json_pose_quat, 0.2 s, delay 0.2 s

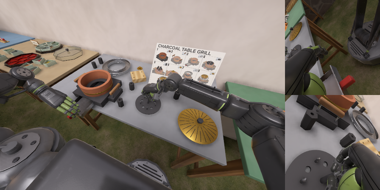R 462 150 49, 1 6 -100, 27 96 6, 3, tips 17 34 107, 19 57 109, 6 46 62, -10 43 56, -22 42 51. L 194 526 72, 11 -2 -99, 8 100 -1, 96, tips 15 30 113, 21 -123 113, 4 -123 114, -12 -124 110, -29 -120 90. Base. Head 23 48. Camera 93 34 515, 62 26 -74, 39 -92 0
{"right": {"position": [0.462, 0.150, 0.049], "rotation": [0.000, -0.139, -0.990, -0.029], "gripper": 0.003, "thumb": [0.017, 0.034, 0.107], "index": [0.019, 0.057, 0.109], "middle": [0.006, 0.046, 0.062], "ring": [-0.010, 0.043, 0.056], "little": [-0.022, 0.042, 0.051]}, "left": {"position": [0.194, 0.526, 0.072], "rotation": [0.055, 0.038, 0.998, -0.009], "gripper": 0.096, "thumb": [0.015, 0.030, 0.113], "index": [0.021, -0.123, 0.113], "middle": [0.004, -0.123, 0.114], "ring": [-0.012, -0.124, 0.110], "little": [-0.029, -0.120, 0.090]}, "base": [0.000, 0.000, 0.000], "head": [0.397, 0.839]}

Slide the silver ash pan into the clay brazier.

{"right": {"position": [0.461, 0.150, 0.048], "rotation": [0.001, -0.140, -0.990, -0.030], "gripper": 0.000, "thumb": [0.023, 0.058, 0.090], "index": [0.024, 0.034, 0.089], "middle": [0.006, 0.045, 0.062], "ring": [-0.010, 0.043, 0.055]}, "left": {"position": [0.185, 0.526, 0.072], "rotation": [0.062, 0.044, 0.997, -0.009], "thumb": [0.015, 0.030, 0.112], "index": [0.021, -0.124, 0.112], "middle": [0.004, -0.124, 0.113], "ring": [-0.012, -0.124, 0.111], "little": [-0.029, -0.119, 0.091]}, "head": [0.395, 0.839]}
